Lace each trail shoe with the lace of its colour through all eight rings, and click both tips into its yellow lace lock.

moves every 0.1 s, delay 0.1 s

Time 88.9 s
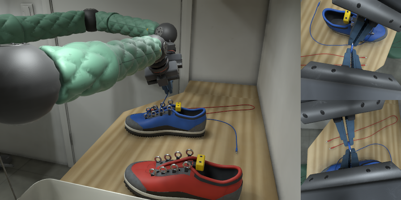C523 R512590476527583548596476487008e444531335 L513590483503587451401510511004e418534595

hold
R498498496499500499522
R498497491497501499500 L499498499
R497496483493502499500 L499500496500501500500
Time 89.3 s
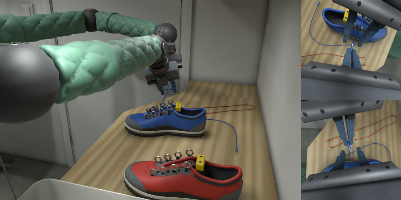C523 R512590475528584547596475487036e444531335 L513590483503587451401510512004e418534595

R496494475489503498500 L500502492499501502500
R495492469487504498500e497476499 L500504486497501504500
R494493466486505498500 L501506480495502506500
R494492467486505497500 L501507478495502506500e521506482
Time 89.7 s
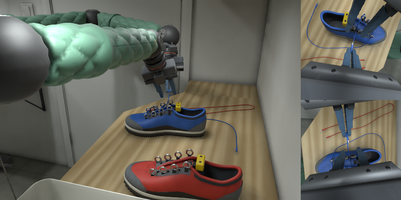C523 R511588464532590531595471486036e443522332 L513592478498586449401506513004e420535593

R495493470487504498500 L501505480497502505500
R495494478490503499500 L500502485498501503500
R497496486494502499500 L499502490
R498498494
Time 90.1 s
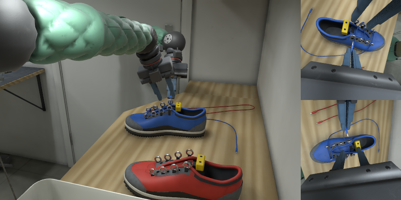C523 R509586453536592514593466486036e440512331 L514595471491583445401500515004e426536588

R498499498499500500500 L499499498
hold
L499498499
R499498499
R499499500500500500474
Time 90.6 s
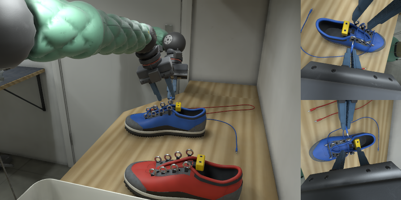C523 R509586452536593512593466487036e440511331 L514595470492583445401500515004e426537588

R501501501
R503504504
R505506507
R506508507 L499499499
